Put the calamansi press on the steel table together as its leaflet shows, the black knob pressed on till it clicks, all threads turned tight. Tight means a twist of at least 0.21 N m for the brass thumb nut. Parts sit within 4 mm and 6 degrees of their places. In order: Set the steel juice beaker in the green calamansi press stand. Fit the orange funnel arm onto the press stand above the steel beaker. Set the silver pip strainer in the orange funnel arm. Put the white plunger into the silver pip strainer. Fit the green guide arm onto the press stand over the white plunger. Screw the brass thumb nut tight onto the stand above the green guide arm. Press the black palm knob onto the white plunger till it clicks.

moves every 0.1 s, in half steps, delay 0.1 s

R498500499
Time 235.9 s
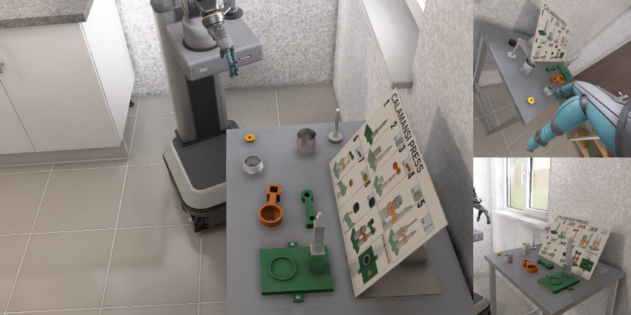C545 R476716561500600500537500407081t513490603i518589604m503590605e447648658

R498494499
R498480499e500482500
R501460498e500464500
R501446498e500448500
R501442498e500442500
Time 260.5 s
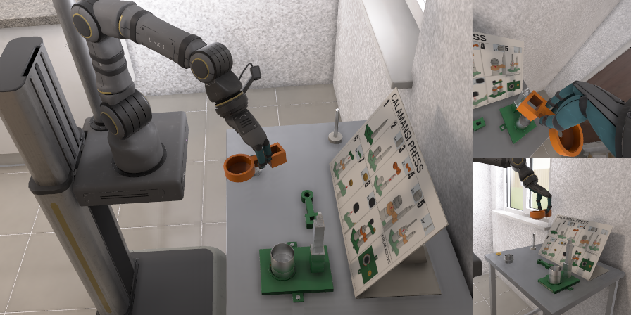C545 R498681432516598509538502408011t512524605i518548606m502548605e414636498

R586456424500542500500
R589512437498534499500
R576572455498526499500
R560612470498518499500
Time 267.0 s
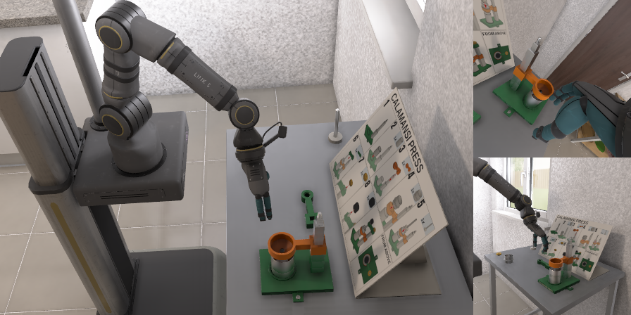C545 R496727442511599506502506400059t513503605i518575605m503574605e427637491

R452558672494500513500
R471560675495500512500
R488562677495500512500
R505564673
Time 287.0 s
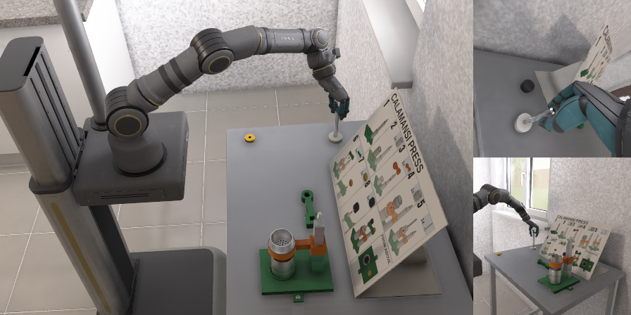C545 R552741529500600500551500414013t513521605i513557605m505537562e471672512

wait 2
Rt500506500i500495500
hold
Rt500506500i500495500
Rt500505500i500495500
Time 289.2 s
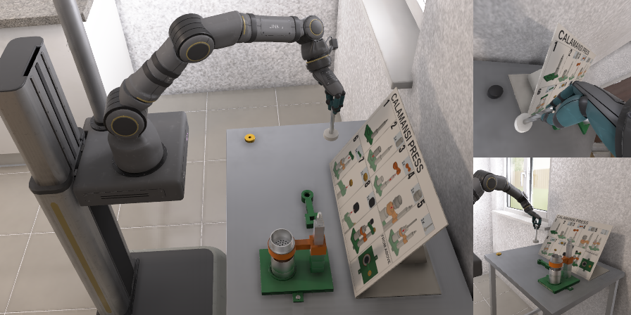C545 R544721511500600500546500411001t513530605i513549606m506537555e460655502

R443442367500526503500
R443446367500528503500
R442448365502530501500
R441450363500532500500
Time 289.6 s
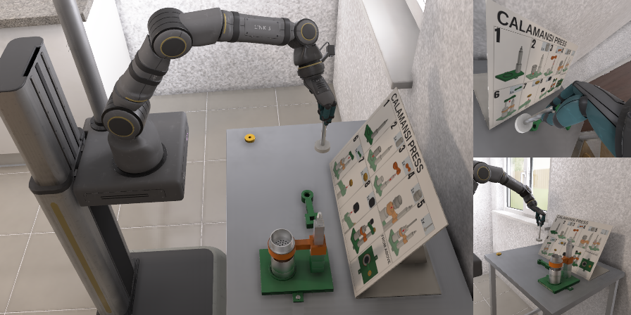C545 R536712490500600500534500406001t513530605i513549606m506537553e450647495

R441452363500532500500
R443456361499530502500
R443458361499526502500
R443462361499524502500
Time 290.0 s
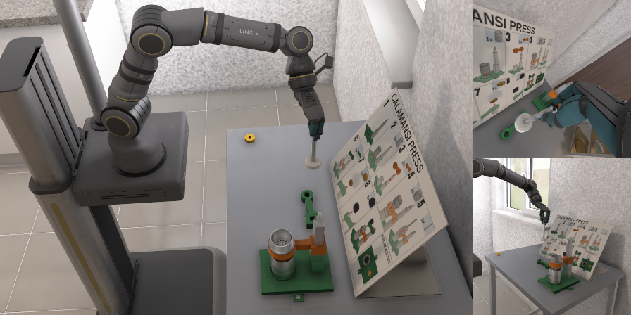C545 R527705469500600501518501402001t513530605i513549606m506537553e442643491

R441464360500520500500
R441466360500518500500
R441472360500514500500
R441478360499510502500
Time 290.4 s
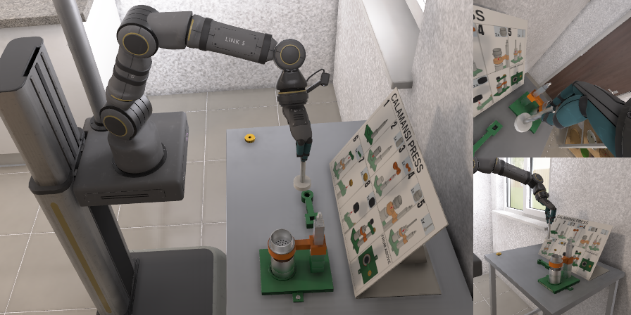C545 R518699447500600501507501400001t513530605i513549606m506537553e437641488

R443492367
R448508379500504500500
R459526404
R474540438
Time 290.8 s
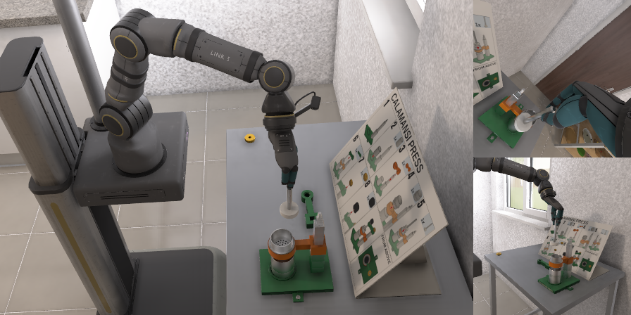C545 R509697426500600501502501400001t513530605i513549606m506537553e435641485

R486540467
hold
hold
R500504500
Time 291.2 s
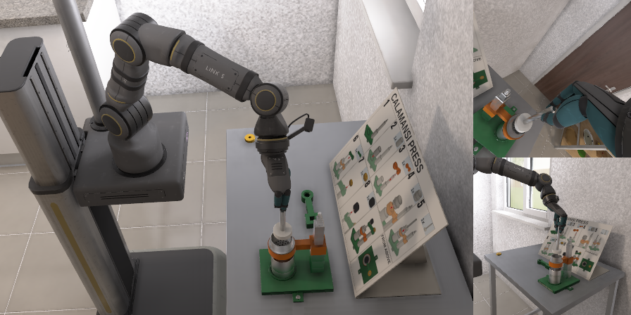C545 R506703418500600501502501400001t513530605i513549605m506537553e436642482

hold
hold
hold
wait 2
R502498501
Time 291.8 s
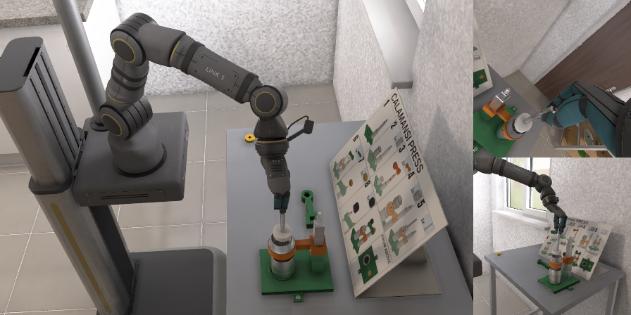C545 R506703418500600501501501400001t513530605i513549605m506537553e436642482

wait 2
R502502501
R500506500
R498512499
R498514499
R498514499
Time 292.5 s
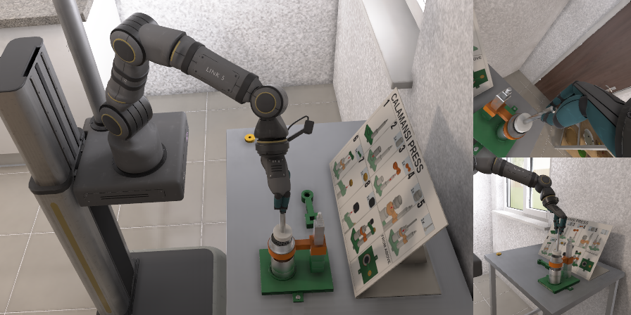C545 R506704418500600501502501400001t513530605i513549605m506537553e436642482

R500514500
R501514498
R501514498
R501514498
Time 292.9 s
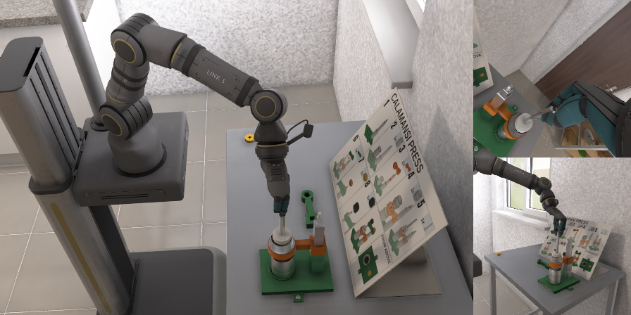C545 R506706418500600501501501400001t513530605i513549605m506537553e436642482

R500514500
R499516502
R500516503
R500516503498500499500
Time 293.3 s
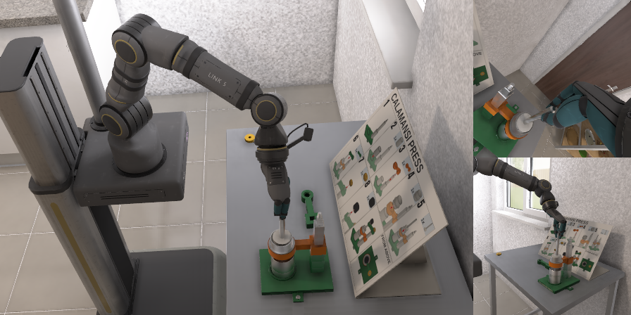C545 R506709418500600501501501400001t513530605i513549605m506537553e437642482

R502514501
R500514500
R499514502497500500500e498500493
R499514502
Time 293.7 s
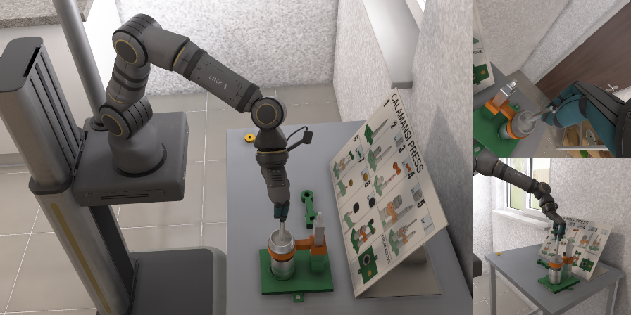C545 R506711418501600500501500400001t513530605i513549605m506537553e437642482

R502514501
R500514500
R500516500
R500514500
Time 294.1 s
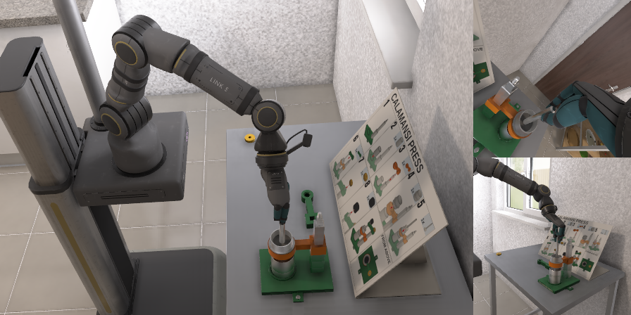C545 R506714418500600499501499400001t513530605i513549605m506537553e437642481

hold
hold
hold
R501502498500502500500t501506498i501494498
Rt500501500i500499500
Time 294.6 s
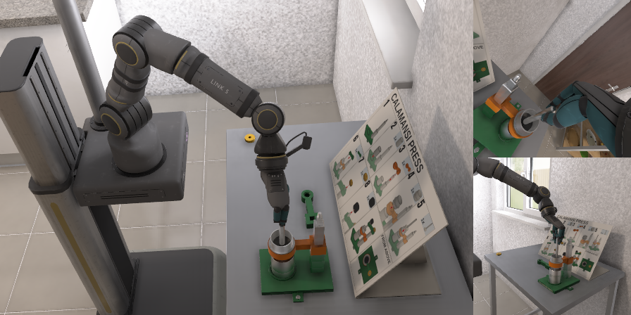C545 R505715418500600499502499400001t513530605i513549605m506537553e437642481

Rt500499500i500501500
R502498501500500500500t500499500i500501500
R502480501t500498500i500502500
R502460501t500498500i499502500
R500444500t500493500i499507500m500500502
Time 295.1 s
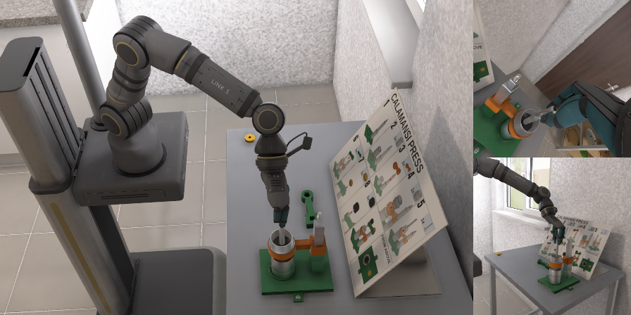C545 R505715418500600499501499400004t512528605i513551606m506537553e437642481

R500440500t501490500i500510500m500498503
R500454500m500499506
Rm500500504
Rm500501505
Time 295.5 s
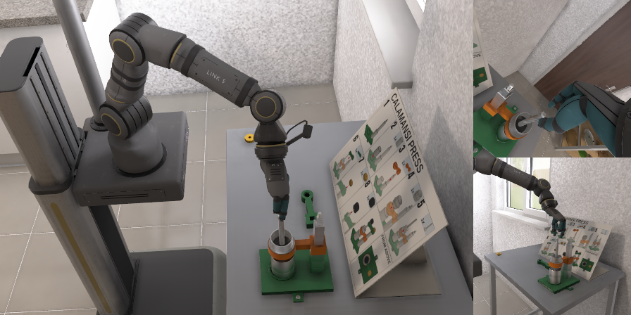C545 R505706418501600499501499400017t513519605i513560606m506536557e435641482

hold
hold
hold
Rt500499500i500501500m500500502
Rt499493501i500508501m499500511
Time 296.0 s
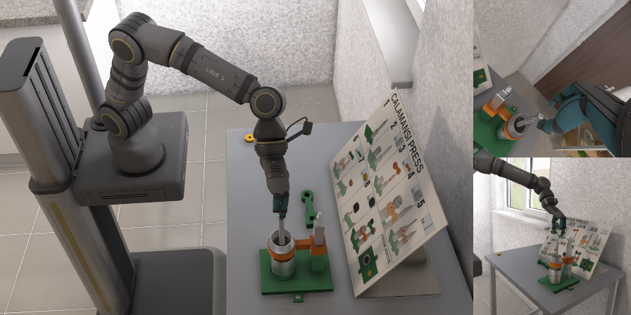C545 R505705418501600499501499400020t513517605i513562606m506537562e435641482

Rt499484501i502518501m498510528
Rt500477499i504522499m498535539
Rt500479497i505518497m498546531
Rm500538514
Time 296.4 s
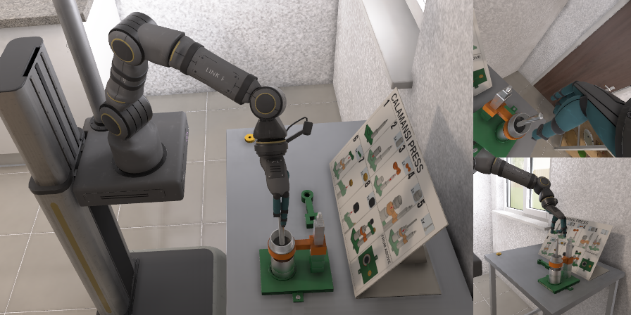C545 R505705418501600499501499400058t512499606i515582606m503556599e435641482

Rt500494498m500521501
Rm500512499
hold
hold
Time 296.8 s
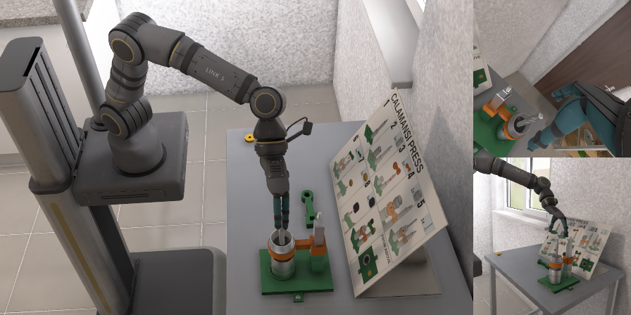C545 R505705418501600499501499400081t512490603i518588605m503588605e435641482

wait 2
R503496500500498500500t500502500i500499500m500499500
R517478502500494500500t500511501i500494500m500493500
R539464507500488500500t500516501i500489500m500487500
R578468522500474500500t500516501i500490500m500487500
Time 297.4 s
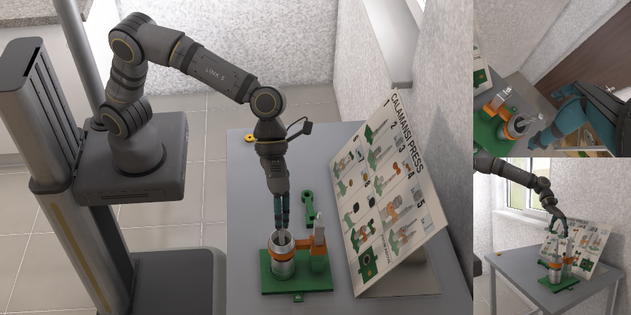C545 R506704418501600499502499400081t512493603i518585606m503588605e435641482

R614486542500458500500t500514501i500490500m500487501
R626516566500438500500t500511500i500488500m500488500
R614544582500422500500t500509500i500489500m500488500
R588560591500412500500t500503500
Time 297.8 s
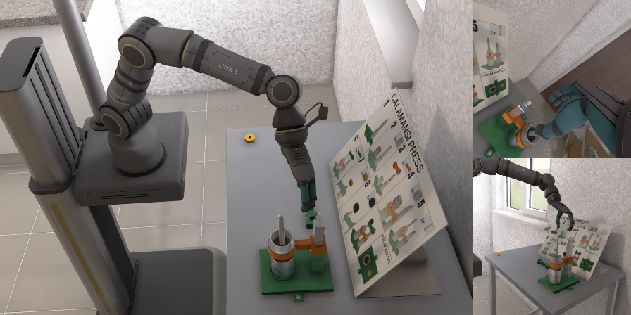C545 R520701424500600499520499402047t512511605i518570606m503571605e441644481

R559570591501406498500t501506499i500496499m500497499
R535572588501404498500t500499500i500498500m500498500
R516574585501404498500t500501500i500498500
R502578581500406500500t501512498i500491499m500495500
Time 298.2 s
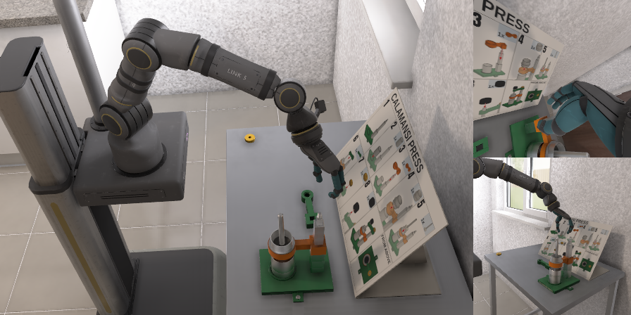C545 R532711438500600500564500423034t513517604i518563605m503563605e441644480

R493584576500408500500t500501500i500498500m500498500
R485598576500410500500t500506499i500496499m500497499e481514439
R477612575501414498500t499496501i500503501m500500501
R473628572501424498500m500501501
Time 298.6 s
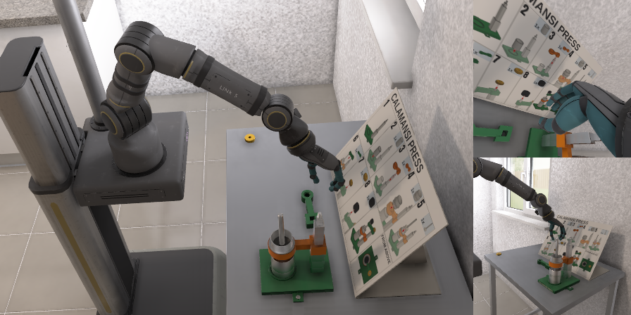C545 R531724450499600499593500463026t513521604i518558605m503560605e438644476

R473636562501436498500t500496501
R479626546501454498500i500501500
R487604528501470498500t500499500
R493568515
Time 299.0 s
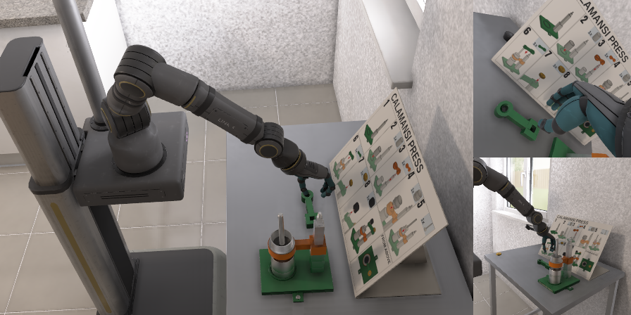C545 R528745460500600499600500499030t513518605i518560606m503561606e439651464

R496536507500492500500
R497514503
hold
hold
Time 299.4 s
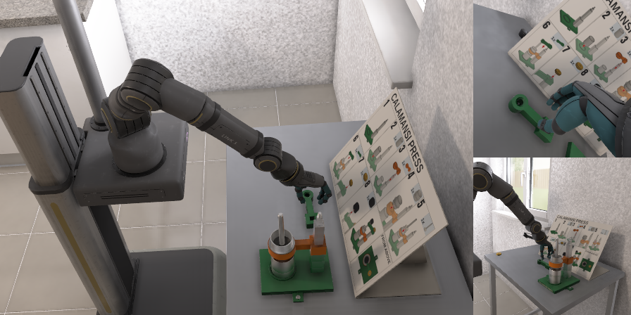C545 R527753462500600500600500506030t513518605i518561606m503561606e442654460

hold
R501516498
R501532498
R501544498
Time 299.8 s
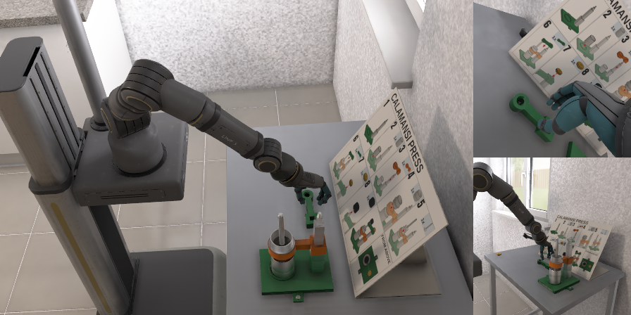C545 R526754462500600500600500506030t513518605i518561606m503561606e442655460

R500546500
R500538500
R500530500
hold
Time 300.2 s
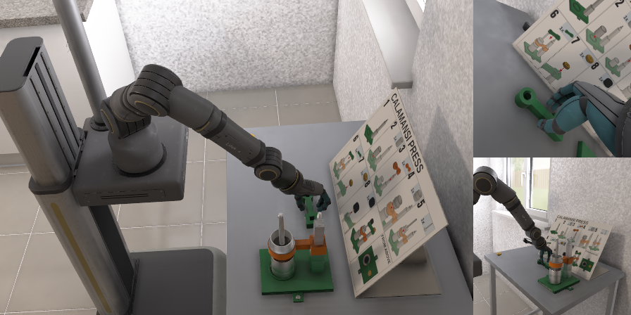C545 R526761462500600500600500506030t513518605i518561606m503561606e446658459

hold
hold
hold
Rt501507500i500494500m500495500
Rt501513500i500493501m500491501
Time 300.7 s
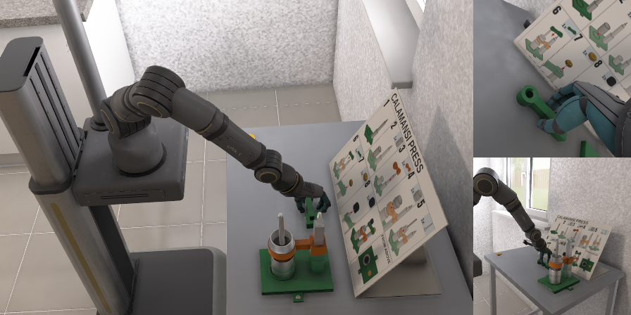C545 R527762462500600500600500506030t513518605i518560606m503561606e447659459

Rt501511500i500493500m500491500
Ri500492500m500491499
Rt500508499i500492499m500493498
Rt501511498i500492499m501489497
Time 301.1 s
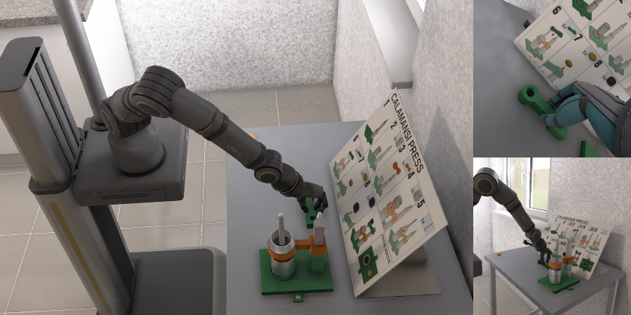C545 R527762462500600500600500506013t514527605i518552606m503552606e447659459

Rt501515496i500490498
Rt500517495
Rm500491496
Rt499517494i499491497
Rt498517494
hold
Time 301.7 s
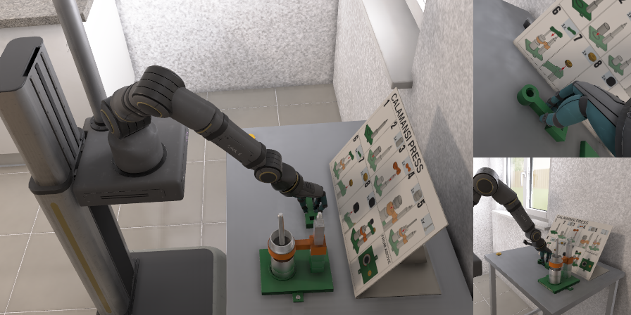C545 R527762462500600500600500506011t513527606i519550607m503550607e447659459

hold
R500476500502498501500
R496450499502492501500
R481424494500478500500
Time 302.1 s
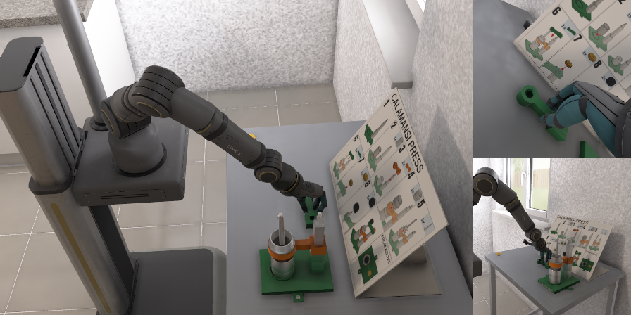C545 R526761462500600500600500507011t513527606i519550607m503550607e446658459

R464414490500460500500
R446424483500440500500
R435438478501426498500
R430456474500416497500
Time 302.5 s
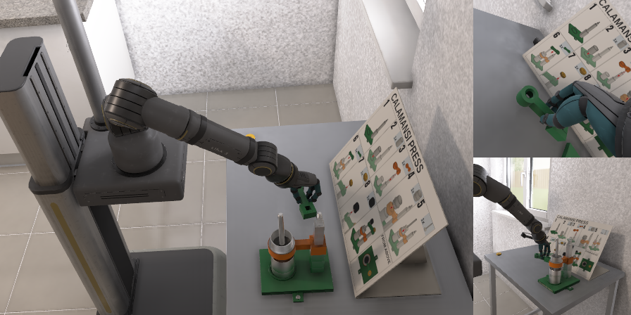C545 R521750461499600500596501528011t512527606i519550607m503550607e434659451

R427472474501412496500
R424492475501410496500
R419510475501412498500
R419542475501422498500
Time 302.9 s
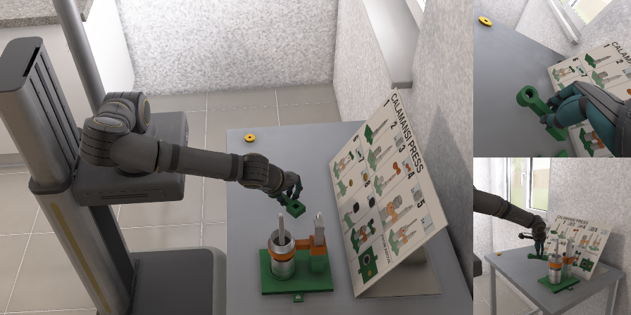C545 R509746456501600499573500568011t512527606i519550607m503550607e419672438

R423568479502436501500
R445578484502458501500
R468572494
R489548498
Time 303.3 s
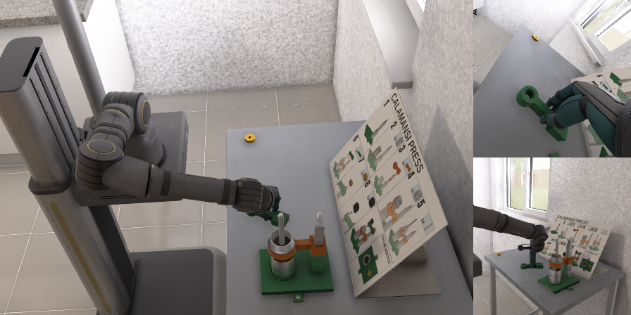C545 R498755453501600500548499588011t512527606i519550607m503550607e414683434

hold
R499510502
hold
hold
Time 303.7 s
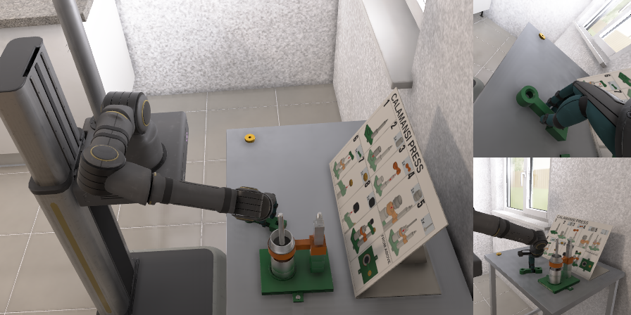C545 R497760453501600500546500589011t512527606i519550607m503550607e415686433

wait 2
R501502498
R501506498
R502510501
R502510501
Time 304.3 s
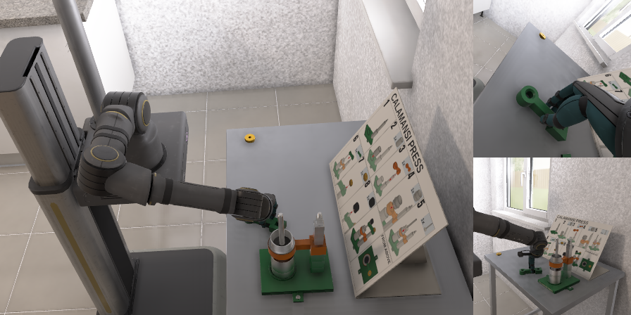C545 R497761453501600500546500589011t512527606i519550607m503550607e415686433

R502512501
R500510500
R500508500
hold
